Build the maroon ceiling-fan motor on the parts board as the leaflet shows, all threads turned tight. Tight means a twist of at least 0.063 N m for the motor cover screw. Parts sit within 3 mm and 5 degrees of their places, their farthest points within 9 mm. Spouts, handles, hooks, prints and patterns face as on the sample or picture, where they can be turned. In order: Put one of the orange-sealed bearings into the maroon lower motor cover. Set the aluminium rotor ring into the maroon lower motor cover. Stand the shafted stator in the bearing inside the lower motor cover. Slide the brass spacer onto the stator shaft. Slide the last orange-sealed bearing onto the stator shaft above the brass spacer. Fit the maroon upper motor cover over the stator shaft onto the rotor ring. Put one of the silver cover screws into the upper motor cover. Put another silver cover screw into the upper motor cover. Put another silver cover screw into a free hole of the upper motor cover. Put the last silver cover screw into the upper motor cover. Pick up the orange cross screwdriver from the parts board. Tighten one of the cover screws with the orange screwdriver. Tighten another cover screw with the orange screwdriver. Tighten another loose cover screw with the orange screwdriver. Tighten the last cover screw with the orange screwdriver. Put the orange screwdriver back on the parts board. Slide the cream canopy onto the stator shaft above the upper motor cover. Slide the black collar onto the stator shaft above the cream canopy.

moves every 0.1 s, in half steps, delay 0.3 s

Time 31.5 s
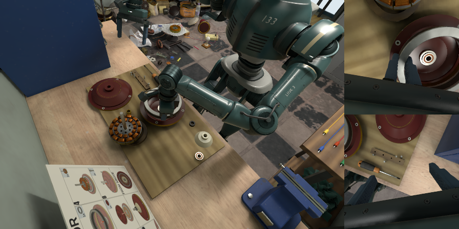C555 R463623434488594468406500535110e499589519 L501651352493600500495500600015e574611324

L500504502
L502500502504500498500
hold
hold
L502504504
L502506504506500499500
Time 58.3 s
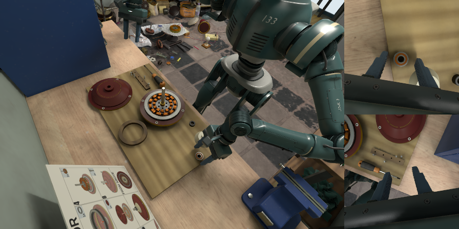C555 R462623435488594468406500535044e499590519 L537660316461591490474500597058e632615306

L500500500
L500500500500500500463
hold
L500500500
hold
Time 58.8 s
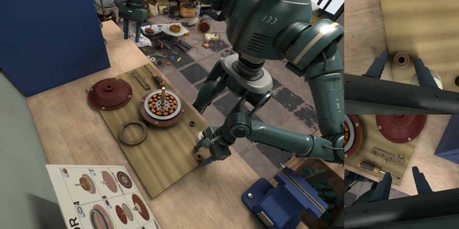C555 R462623435488594468406500535044e499590519 L537662316460591489473499596058e632615306

hold
hold
hold
hold
L498480502
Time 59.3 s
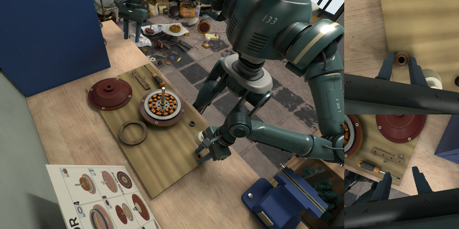C555 R462623435488594468406500535044e499590519 L536662316460591489473500596031e632615306

L495458508500502500500
L484440525500504500500
L470430543500506500500
R500500500 L460430556500506500500
L455438566500508500500
L451444570500508500500
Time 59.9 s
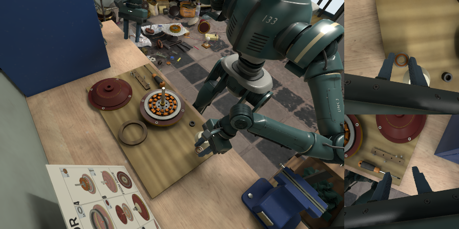C555 R463623435488594468406500535044e499590519 L534652319460591490475499597031e630614305

L451448572500506500500
L451450572500506500500
L451450574500508500500
L451448574502508500500
L451448572502506500500
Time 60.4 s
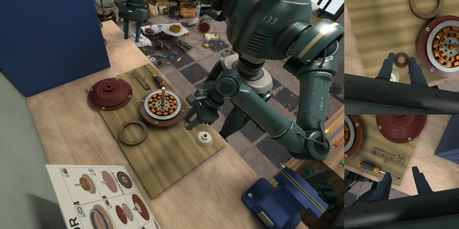C555 R463623434488594468406500535044e499590519 L521635338459591493482500598031e607613307

L449452573500506500500
L448458575500508502500e426450533
L453478572500510502500e441456530
Re502494504 L460498560500508500500
L474516538502506500500
